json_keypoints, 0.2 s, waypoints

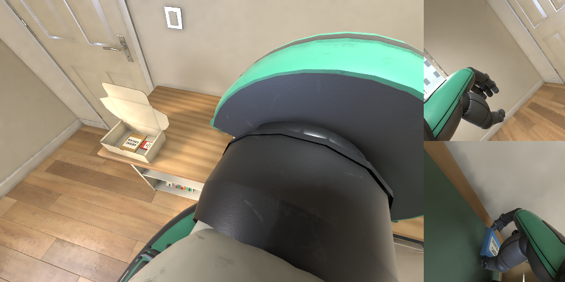R 151 -821 833, -63 -13 -77, 10 -99 9, 59, tips 15 11 125, 22 79 127, 7 90 126, -10 40 66, -22 39 59. L 518 255 957, 63 -10 -77, -76 12 -64, 34, tips 15 -22 124, 21 -71 125, 4 -72 125, -12 -72 122, -27 -74 109. Base. Head -58 52. Camera 55 -64 1396, 30 -52 -80, -85 -53 3
{"right": {"points": [226.5, -805.9, 925.1, 147.1, -782.3, 829.8, 154.8, -860.2, 836.5], "thumb": [15.1, 10.9, 124.9], "index": [21.9, 78.9, 126.8], "middle": [6.7, 90.0, 125.6], "ring": [-10.1, 40.3, 66.2], "little": [-21.6, 39.4, 59.3]}, "left": {"points": [442.3, 266.7, 1048.9, 498.0, 257.8, 939.6, 538.9, 251.4, 974.4], "thumb": [14.7, -22.4, 124.1], "index": [20.8, -71.2, 125.2], "middle": [3.8, -71.6, 124.8], "ring": [-12.5, -71.8, 121.5], "little": [-27.4, -73.9, 108.9]}, "base": [0.0, 0.0, 0.000], "head": [-1.012, 0.907]}

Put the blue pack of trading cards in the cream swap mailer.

{"right": {"points": [231.3, -801.2, 935.1, 168.2, -782.3, 830.0, 173.3, -845.4, 834.7], "thumb": [18.1, 20.4, 124.3], "index": [20.8, 69.6, 126.0], "middle": [6.6, 90.2, 125.6], "ring": [-10.1, 40.3, 66.3], "little": [-21.4, 39.5, 59.2]}, "left": {"points": [442.0, 266.5, 1049.1, 497.6, 257.7, 939.7, 538.7, 251.2, 974.6], "thumb": [13.8, -22.3, 124.1], "little": [-28.0, -73.8, 108.9]}, "base": [0.0, 0.1, 0.000]}
